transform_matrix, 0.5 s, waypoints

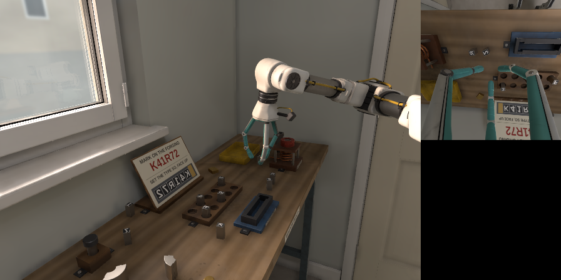R 522 -346 127, 14 -7 -99, 49 87 1, 40, tips 0 -27 200, 23 13 200, -23 13 200. Base. Camera 211 502 499, 48 -81 -32, -87 -50 -4
matrix: -0.862 0.487 0.139 0.522 0.483 0.873 -0.068 -0.346 -0.154 0.009 -0.988 0.127; gripper: 0.040; thumb: 0.000 -0.027 0.200; index: 0.023 0.013 0.200; middle: -0.023 0.013 0.200
base: 0.000 0.000 0.000

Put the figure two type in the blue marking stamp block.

matrix: -0.994 0.073 0.082 0.490 0.059 0.985 -0.164 -0.359 -0.093 -0.158 -0.983 0.076; gripper: 0.036; thumb: 0.000 -0.024 0.200; index: 0.021 0.012 0.200; middle: -0.021 0.012 0.200
